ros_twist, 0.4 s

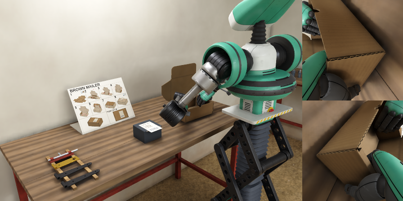R 501 -147 881, 44 -6 -89, -7 99 -10, 4, tips 15 38 124, 20 58 124, 4 57 125, -12 57 122, -28 56 109. L 488 92 889, 66 17 -73, -11 99 12, 5, tips 15 -36 123, 20 -57 124, 4 -56 124, -13 -55 122, -27 -56 109. Base. Camera -776 1047 1559, 80 -49 -34, -53 -85 -3

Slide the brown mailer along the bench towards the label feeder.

right_twist: {linear: {x: 0.000, y: 0.000, z: 0.000}, angular: {x: 0.00, y: 0.00, z: 0.00}}
right_gripper: {position: 0.000}
right_thumb: {thumb_x: 0.000, thumb_y: 0.000, thumb_z: 0.000}
right_index: {index_x: 0.000, index_y: 0.000, index_z: 0.000}
right_middle: {middle_x: 0.000, middle_y: 0.000, middle_z: 0.000}
right_ring: {ring_x: 0.000, ring_y: 0.000, ring_z: 0.000}
right_little: {little_x: 0.000, little_y: 0.000, little_z: 0.000}
left_twist: {linear: {x: 0.000, y: 0.000, z: 0.000}, angular: {x: 0.00, y: 0.00, z: 0.00}}
left_gripper: {position: 0.000}
left_thumb: {thumb_x: 0.000, thumb_y: 0.000, thumb_z: 0.000}
left_index: {index_x: 0.000, index_y: 0.000, index_z: 0.000}
left_middle: {middle_x: 0.000, middle_y: 0.000, middle_z: 0.000}
left_ring: {ring_x: 0.000, ring_y: 0.000, ring_z: 0.000}
left_little: {little_x: 0.000, little_y: 0.000, little_z: 0.000}
cmd_vel: {linear: {x: -0.030, y: 0.224}, angular: {z: -0.155}}
